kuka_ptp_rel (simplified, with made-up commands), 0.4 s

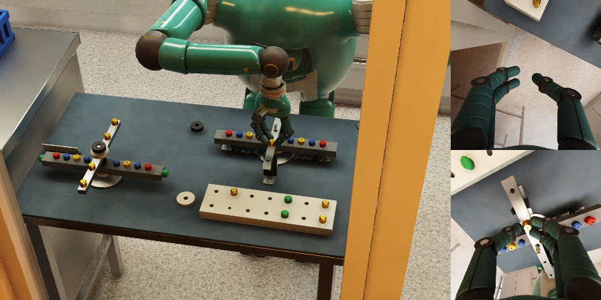R joints 123 40 -72 101 98 -93 -161, 452 19 101, 0 0 -100, -36 -93 0, 11, tips 0 -14 146, 12 15 146, -12 13 147. L joints 133 81 -93 93 -72 88 -121, 555 296 154, 4 -1 -100, -94 -34 -3, 19, tips 0 19 145, 12 -17 147, -12 -17 146. Torso joints 346. Base. Camera 1830 212 1303, -73 -17 -66, -19 98 -4

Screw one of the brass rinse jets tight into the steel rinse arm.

R: PTP_REL {A1 0.48, A2 -0.02, A3 0.35, A4 -0.12, A5 0.39, A6 -0.44, A7 -1.49}
R: GRIP(0.0)
R: SET_thumb({thumb_x 0.0, thumb_y 16.6, thumb_z -9.8})
R: SET_index({index_x 0.0, index_y -15.6, index_z -6.3})
R: SET_middle({middle_x 0.0, middle_y -16.3, middle_z -7.1})
L: PTP_REL {A1 0.49, A2 0.12, A3 0.29, A4 -0.12, A5 0.09, A6 0.55, A7 -0.02}
L: GRIP(19.0)
SET_torso({t1 -3.7})
